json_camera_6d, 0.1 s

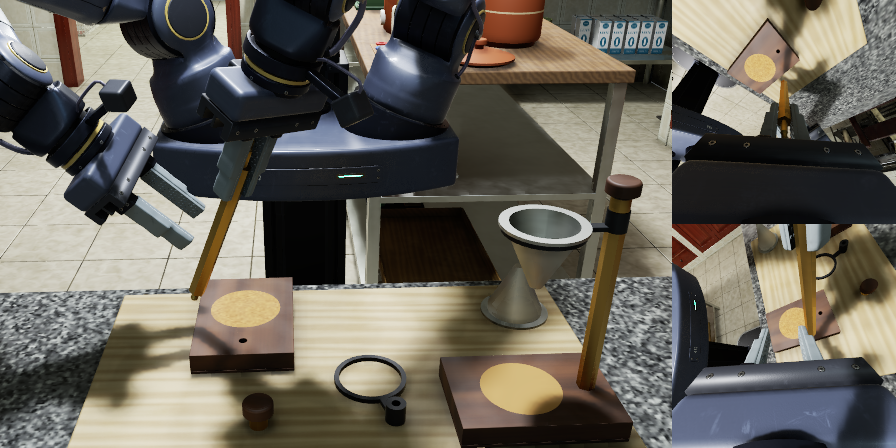R -164 -3 792, 69 58 43, -12 68 -73, 40. L -98 -39 712, -36 75 55, -67 20 -71, 15. Base. Camera 1271, 1 -90 -43
{"right": {"position": [-0.164, -0.003, 0.792], "rotation": [0.711, -0.454, -0.537, -0.118, 0.675, -0.728], "gripper": 0.040}, "left": {"position": [-0.098, -0.039, 0.712], "rotation": [0.645, 0.628, -0.435, -0.672, 0.196, -0.714], "gripper": 0.015}, "base": [0.000, 0.000, 0.000]}

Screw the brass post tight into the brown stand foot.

{"right": {"position": [-0.155, 0.019, 0.841], "rotation": [0.780, -0.575, -0.246, 0.135, 0.539, -0.831], "gripper": 0.000}, "left": {"position": [-0.101, -0.045, 0.708], "rotation": [0.912, 0.328, -0.246, -0.372, 0.409, -0.833], "gripper": 0.007}, "base": [0.000, 0.000, 0.000]}
